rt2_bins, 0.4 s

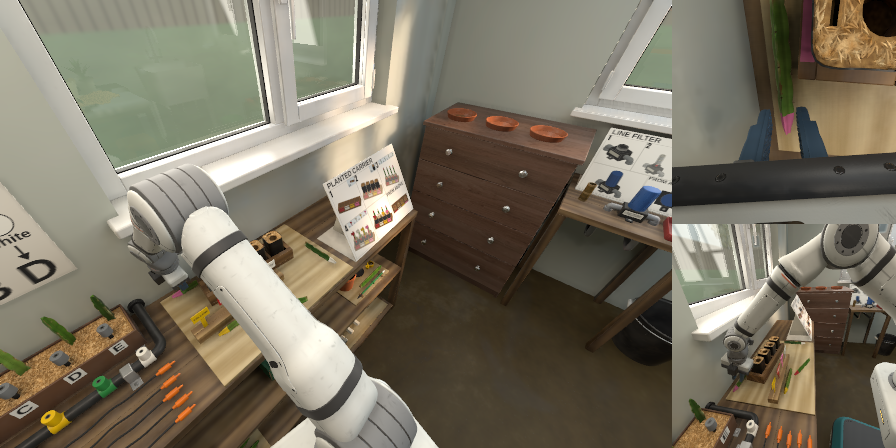R 699 170 63, 29 -4 -96, -94 -21 -28, 24. Camera -7 100 730, 63 -45 -64, -59 -81 0

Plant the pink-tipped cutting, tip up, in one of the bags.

0 134 127 107 128 128 128 199
